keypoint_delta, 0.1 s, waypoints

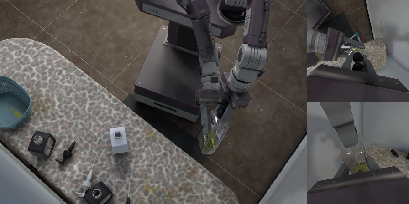R 241 1231 421, 4 28 -96, -98 -17 -9, 51. L 254 1141 451, -14 95 -27, 27 -23 -93, 32. Camera 2107, 2 92 40, 100 -2 0

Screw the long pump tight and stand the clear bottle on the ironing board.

R501500500493498498502499500 L500501501462497512540502487
